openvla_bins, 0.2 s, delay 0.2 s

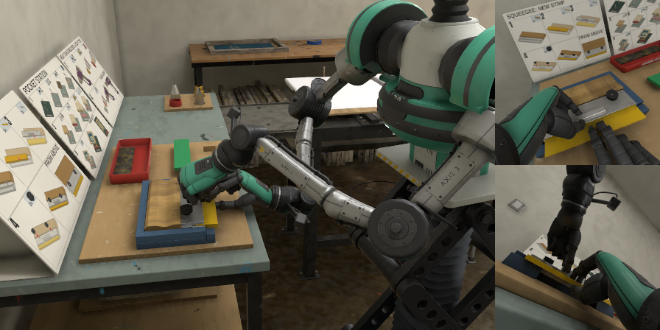R -80 81 1121, -93 37 2, -35 -87 -36, 6, tips 14 36 124, 24 56 125, 6 57 125, -10 43 56, -22 42 51. L -112 72 1084, -7 67 74, 99 -5 14, 0, tips 15 -35 124, 16 -57 126, 7 -45 63, -10 -43 56, -22 -42 51. Base. Camera 559, -1 -92 -40

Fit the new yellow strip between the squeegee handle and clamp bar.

127 128 128 128 128 128 0 127 121 130 129 132 129 128 132 129 128 128 128 128 128 128 128 128 128 127 127 130 0 127 137 131 126 119 131 128 128 128 128 128 128 128 128 128 128 128 128
